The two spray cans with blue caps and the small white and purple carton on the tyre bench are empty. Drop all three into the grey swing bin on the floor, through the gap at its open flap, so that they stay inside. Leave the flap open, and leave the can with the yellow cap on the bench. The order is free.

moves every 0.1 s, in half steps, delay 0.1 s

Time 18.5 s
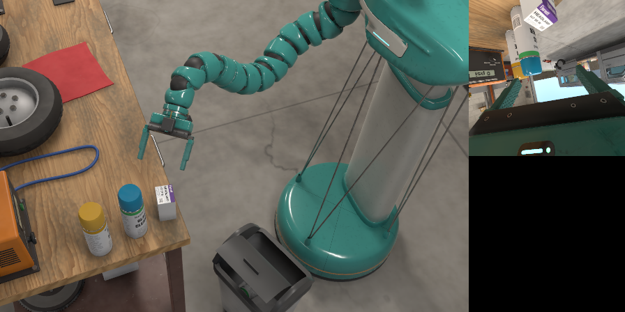C555 R458830475473551418595500469110e512827557

R450504483498512502500
R476506490498508500500
hold
hold
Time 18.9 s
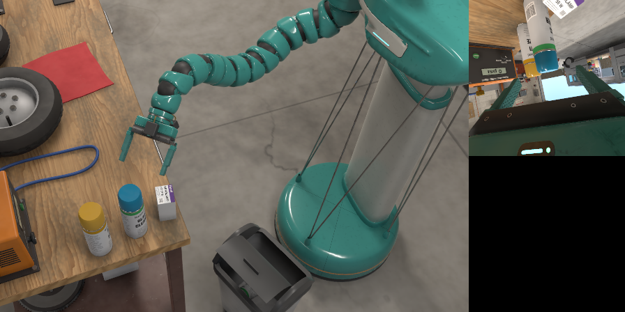C555 R451831473468550419593500463110e508824558

R504500497
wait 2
R504498499
hold
R504498497
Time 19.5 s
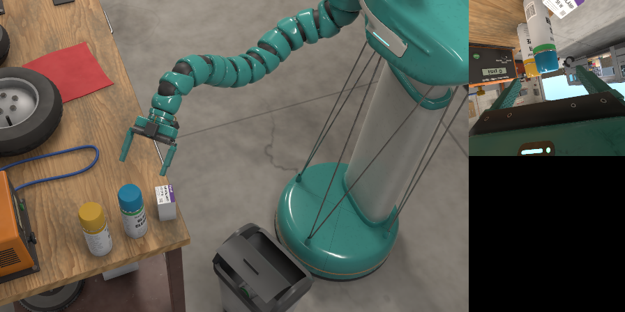C555 R451831473468550419593500463110e509825557

hold
hold
hold
R496510480
R488522459
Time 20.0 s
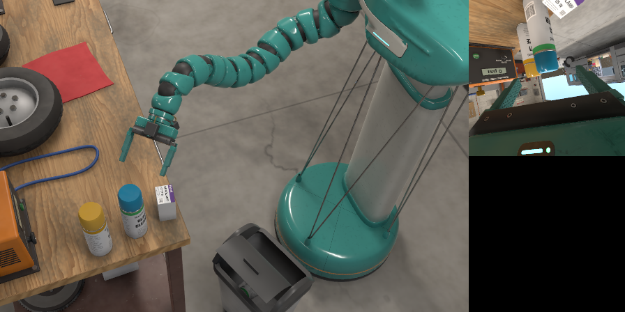C555 R450831473468550419593500463110e508824557

R479536441e473484475
R472542430e471484457
R475538433500500502500e475474456
R480528449e483462465
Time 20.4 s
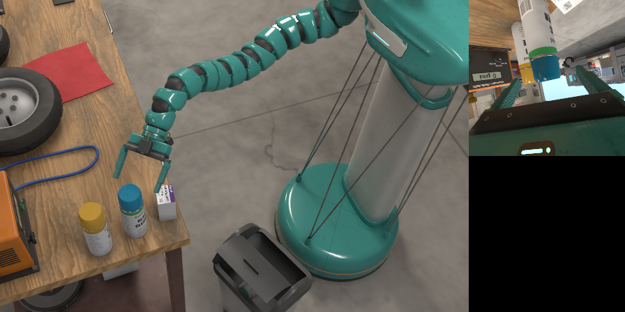C555 R445841458469550419593500464110e502819550

R485520464e486466468
R490512471
R495508483
R499504494500502500500
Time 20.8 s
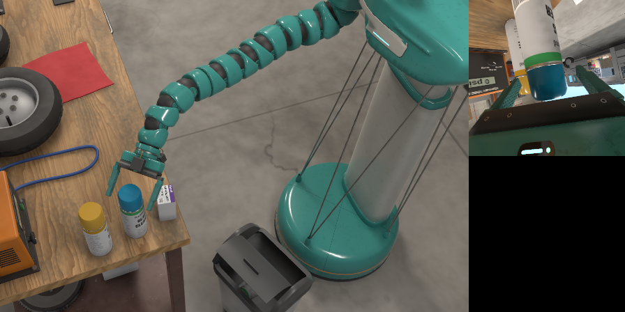C555 R442844452469550419593500464110e501815544

hold
hold
hold
R504496499
R504496499500500500460
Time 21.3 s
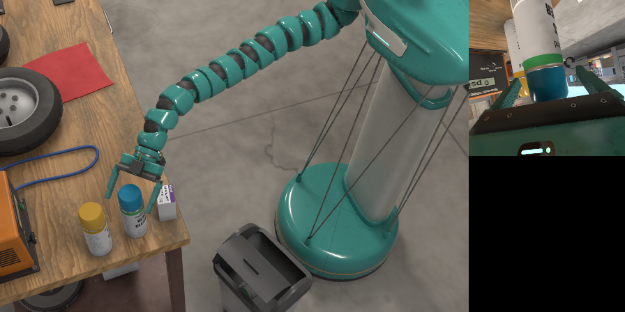C555 R442845452469550419593500464110e501814544

R504496499500500500460
R502498500500500500460
hold
hold
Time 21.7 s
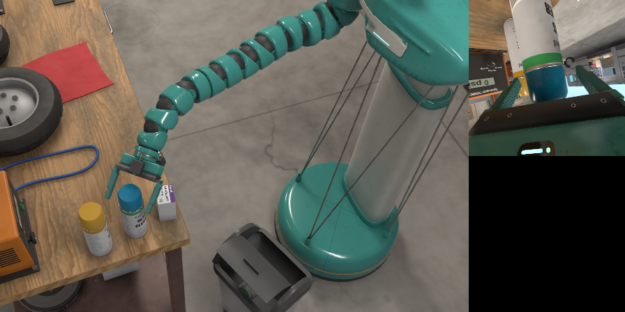C555 R442844451469550419593500464098e501814544

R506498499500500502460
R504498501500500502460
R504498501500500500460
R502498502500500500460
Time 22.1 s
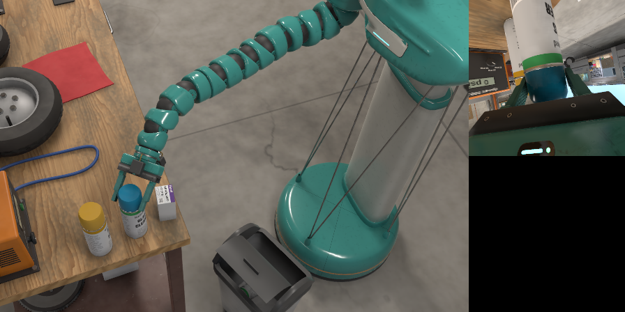C555 R442844452468550419593500464064e501814544

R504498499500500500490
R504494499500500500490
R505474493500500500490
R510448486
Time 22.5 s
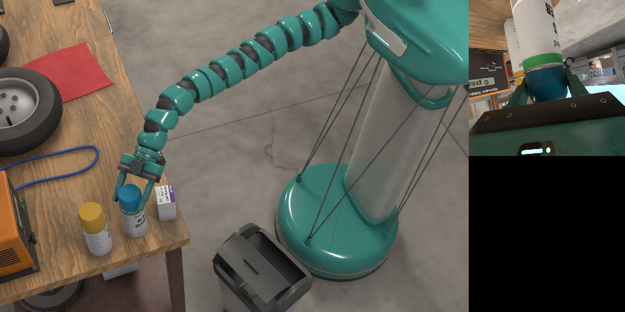C555 R442843451469550419593500464064e501813544

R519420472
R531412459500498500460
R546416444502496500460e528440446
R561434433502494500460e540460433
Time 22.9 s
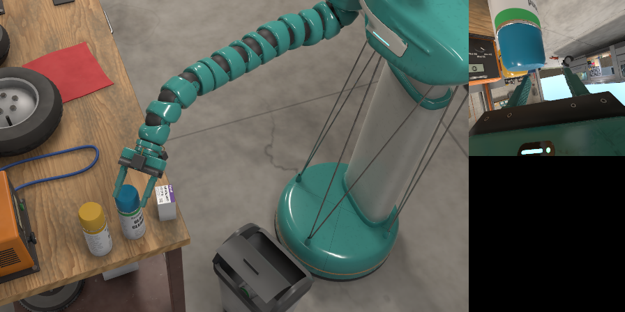C555 R447826443470549418594500465066e504799537

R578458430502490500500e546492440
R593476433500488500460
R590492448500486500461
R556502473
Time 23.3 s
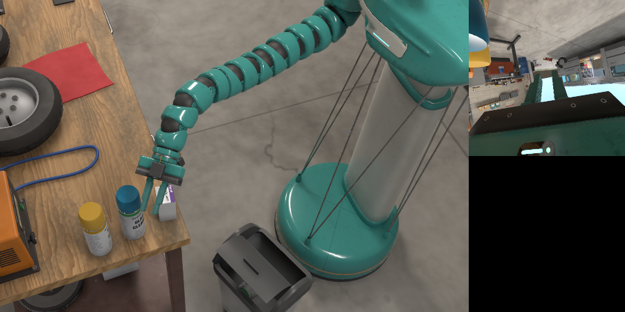C555 R466820429478550416597500474000e513800527

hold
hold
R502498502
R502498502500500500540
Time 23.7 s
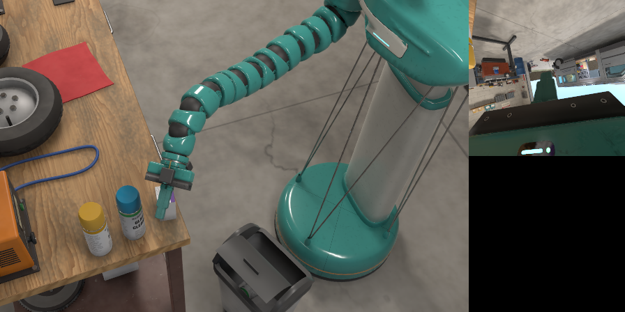C555 R466820429478550416597500474000e514801526

R499494518504504499540
R492492542508508499540
R483488570510514498540
R477490592511520496540
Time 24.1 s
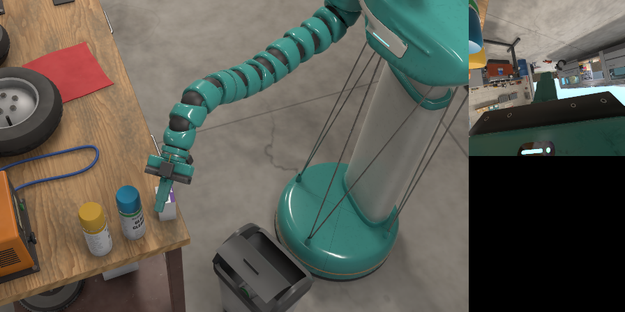C555 R464819437474554420595501469018e514806529

R471494603513526493540
R467508606513532493540
R468522600509532494540
R466538590509530494531
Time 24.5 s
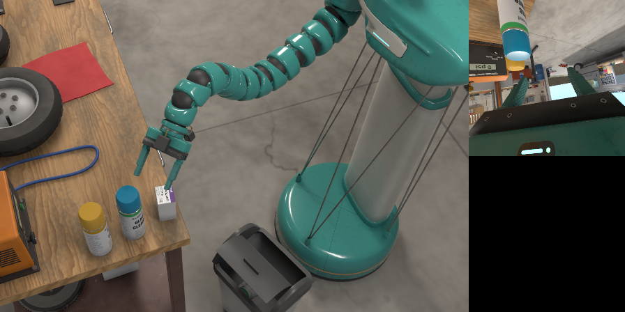C555 R458820459460561431586500450098e514814535

R470540565507524497500
R477538537506516497500
R487526515504508497500
hold
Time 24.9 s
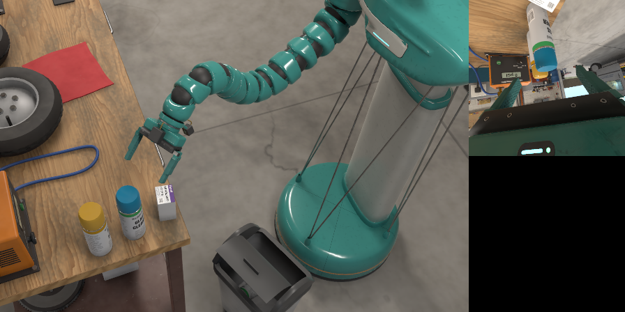C555 R452827469454564439580500439110e514819538

hold
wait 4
R502498502
hold
hold
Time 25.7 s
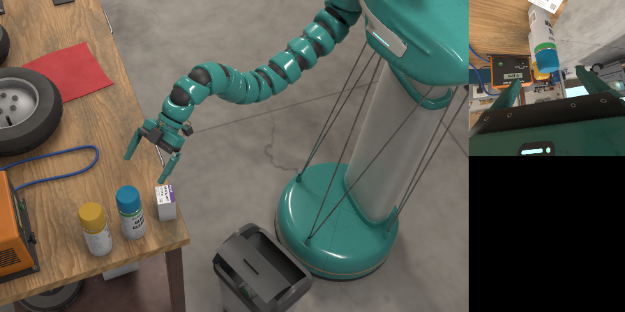C555 R452827469454565439579500439110e514819538

hold
R491512485
R480530471
R469550455
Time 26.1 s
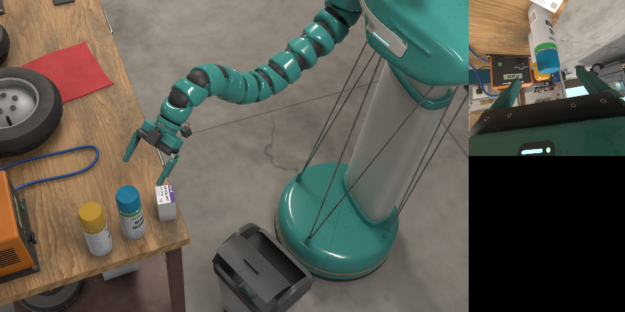C555 R450830466454565439579500439110e514819536

R463558446
R466556451
R473542462
R478532472
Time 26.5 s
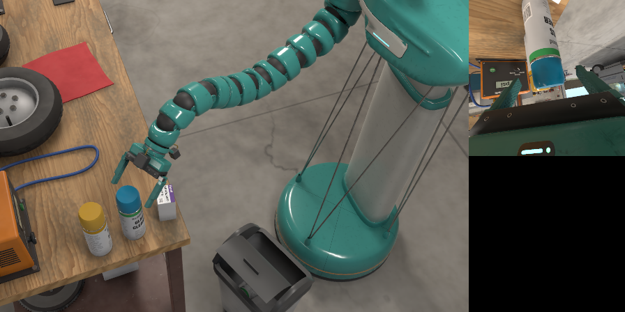C555 R442842455454565439580500439110e511815531

R484522479
R492510489
hold
hold
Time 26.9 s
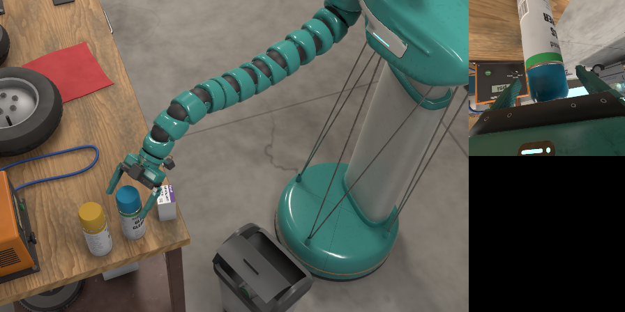C555 R440845452454565439579500439110e510812530

hold
hold
R502498500500500502460
R502498500500500500460
R502498500500500500460
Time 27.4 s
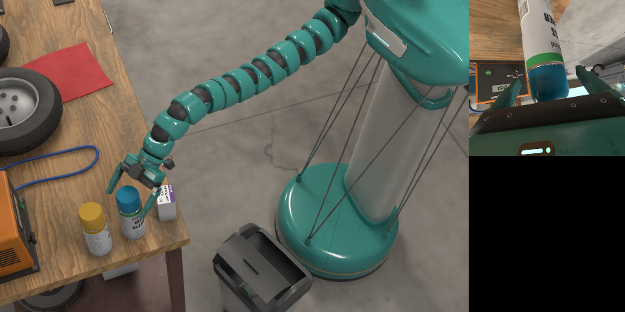C555 R440845452453564439579500439110e510812530

R502498502
hold
R502498500500500500460
R502498500500500500460
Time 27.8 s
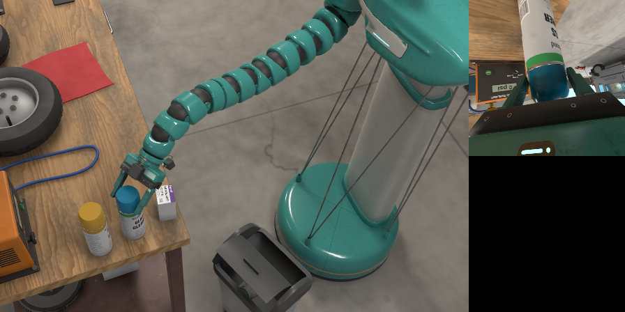C555 R440845452454565439579500439070e510812530

R502498502500500500460
R502498502500500500460
R502498500500502500460
R502500500500502500490
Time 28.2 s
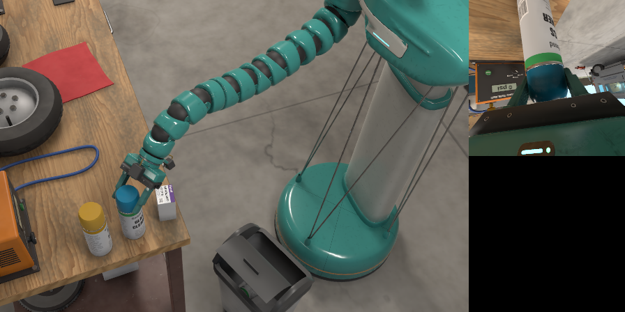C555 R440845452454565439579500439064e510812530

R502500500500500502490
R506486497500498500490
R511464492
R530440478498496500500
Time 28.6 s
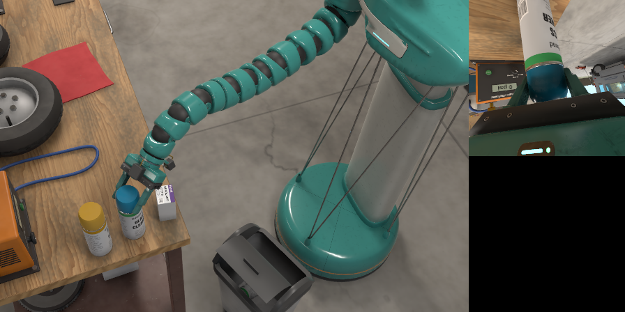C555 R440844452454565439579500439064e510810529

R553426459498494502500
R575436443500492502500
R591456432500490502500
R597486433498488500500
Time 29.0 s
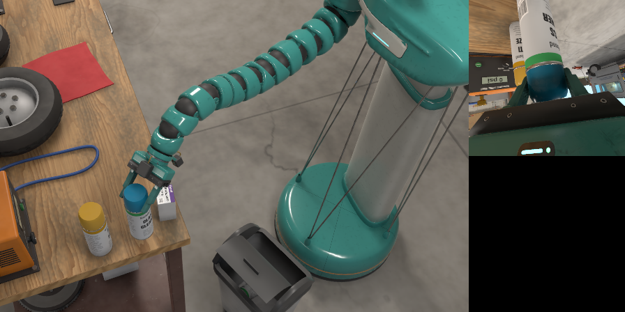C555 R452832443456565438582500443064e517804523

R600508436498486500500
R604520446500484500500
R609528455500478500500
R608542469498474500500
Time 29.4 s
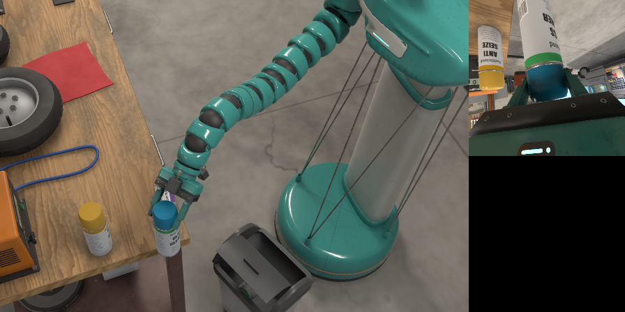C555 R473834431463565433588500452064e527813517

R607548484498472500500
R606558500500468500500
R602562511500466500500
R594568523500466500500
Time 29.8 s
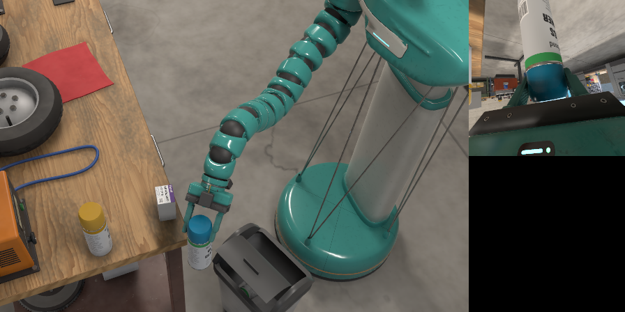C555 R496845429478565427596500472064e536830520

R591572529500466500500
R588574536500466500500
R587574538498468500500
R582576544500470500500
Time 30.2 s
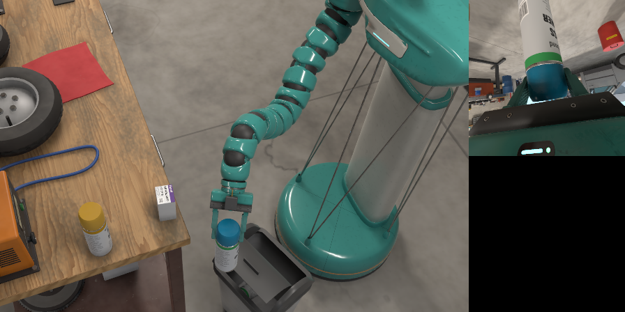C555 R514860436496564423600500495064e545848526

R580580546500470500500
R578578546500472500500
R575578551500474500500
R575582553500474498500
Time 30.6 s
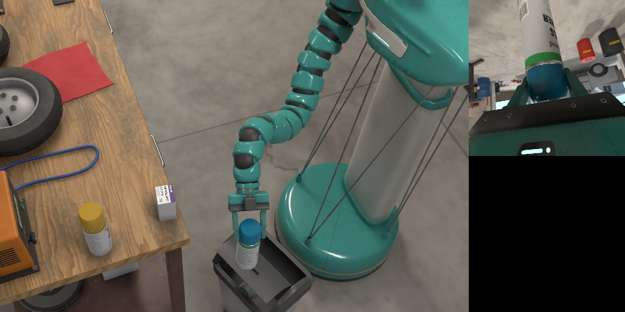C555 R530877446511564424599501515064e554863534

R573580551500474498500
R571578554500476500500
R570580556500476500500
R570582556500476500500
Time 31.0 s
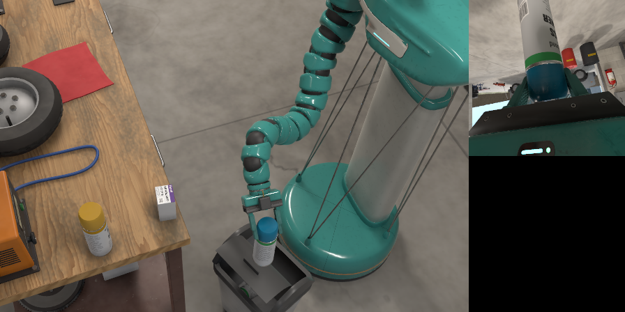C555 R545894457524564427595500532064e562876544

R568584558502476500500
R566582557500476500500
R564586557500476500500
R559586554500474500500
